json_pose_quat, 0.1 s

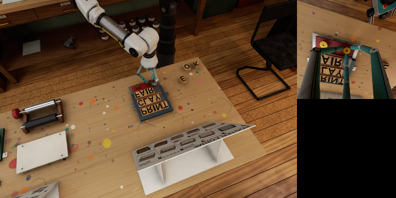R 196 -530 29, 2 1 -100, 78 62 2, 26, tips 0 -19 198, 19 10 199, -15 9 199. Base. Camera 559 -1060 839, -32 44 -84, 83 55 -3
{"arm": {"position": [0.196, -0.530, 0.029], "rotation": [0.010, 0.436, 0.900, 0.008], "gripper": 0.026, "thumb": [0.000, -0.019, 0.198], "index": [0.019, 0.010, 0.199], "middle": [-0.015, 0.009, 0.199]}, "base": [0.000, 0.000, 0.000]}

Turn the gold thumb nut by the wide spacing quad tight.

{"arm": {"rotation": [0.014, 0.116, 0.993, 0.004], "gripper": 0.028, "thumb": [0.000, -0.020, 0.198], "middle": [-0.017, 0.011, 0.198]}}
